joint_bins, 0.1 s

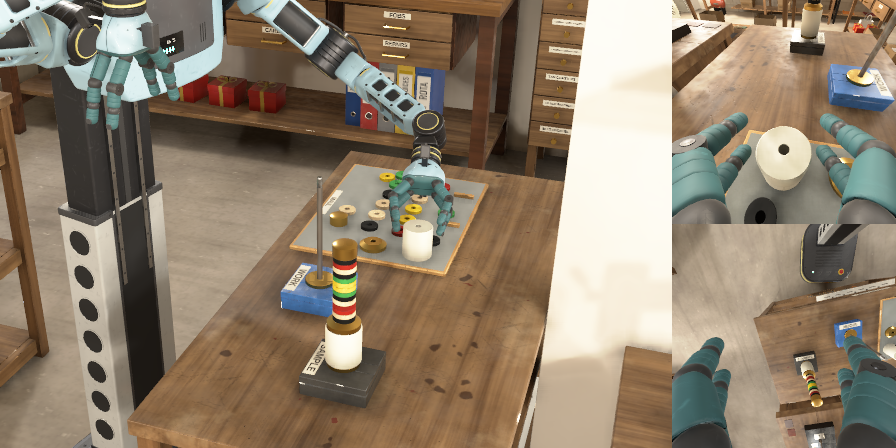R joints 171 81 -138 114 -67 115 123, 343 -378 452, 0 0 -100, 0 100 0, 112, tips 19 -66 131, 19 66 131, -19 66 131, -19 -66 131. L joints 31 38 -46 69 113 -48 7, 557 140 85, 32 -81 -50, -93 -38 1, 69, tips 18 42 131, 19 -43 131, -19 -43 131, -19 42 131. Torso joints 869. Base. Camera 1265 -1345 953, -45 76 -47, 85 52 1

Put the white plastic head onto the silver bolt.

128 128 128 128 128 128 128 255 128 128 128 128 128 128 128 128 128 128 128 128 128 128 128 127 128 128 127 158 128 128 128 128 128 128 128 128 128 128 128 128 128 128 128 128
